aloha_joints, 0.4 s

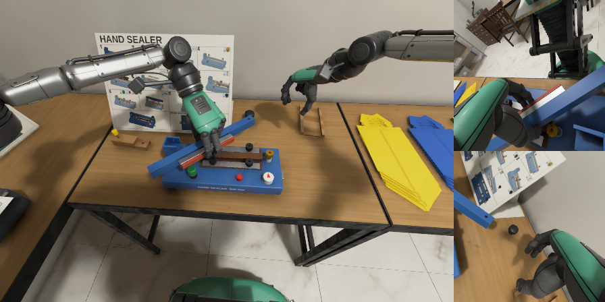R joints 118 43 -123 87 108 -34 -4, 616 -154 133, 0 1 -100, 77 64 0, 47, tips 15 16 125, 23 78 125, 7 78 125, -10 40 66, -22 39 59. L joints 93 36 -91 82 123 -87 -94, 464 95 108, -2 2 -100, 74 67 0, 38, tips 15 -20 124, 23 -73 125, 6 -73 125, -10 -41 58, -21 -40 53. Torso joints 214. Base. Head 4 43. Camera 151 6 496, 61 6 -79, 8 -100 -1
[1.616, 0.620, -1.596, 1.426, 2.139, -1.520, -1.636, 0.39, 0.015, -0.020, 0.124, 0.023, -0.073, 0.125, 0.006, -0.073, 0.125, -0.010, -0.041, 0.058, -0.021, -0.040, 0.053, 2.059, 0.748, -2.155, 1.520, 1.886, -0.587, -0.063, 0.49, 0.015, 0.016, 0.125, 0.023, 0.078, 0.125, 0.007, 0.078, 0.125, -0.010, 0.040, 0.066, -0.022, 0.039, 0.059, 0.214, 0.000, 0.000, 0.000, 0.077, 0.746]

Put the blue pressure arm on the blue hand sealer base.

[1.658, 0.624, -1.617, 1.436, 2.171, -1.523, -1.630, 0.24, 0.017, -0.051, 0.115, 0.022, -0.057, 0.121, 0.005, -0.058, 0.120, -0.010, -0.041, 0.057, -0.021, -0.041, 0.052, 2.064, 0.750, -2.155, 1.525, 1.884, -0.589, -0.060, 0.49, 0.015, 0.016, 0.125, 0.023, 0.078, 0.125, 0.007, 0.078, 0.125, -0.010, 0.040, 0.067, -0.021, 0.039, 0.059, 0.213, 0.000, 0.000, 0.000, 0.077, 0.745]
